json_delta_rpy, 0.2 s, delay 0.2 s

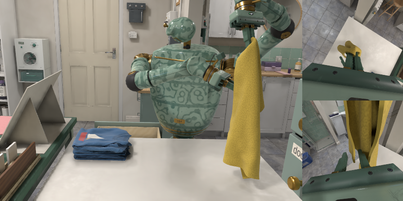R 457 293 1133, 15 92 -37, 99 -15 2, 33. L 496 295 1301, 36 23 -90, 60 -80 4, 3. Base. Camera 1472 258 1346, -92 -29 -26, -31 95 3

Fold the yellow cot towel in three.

{"left": {"grip": 0.04}}
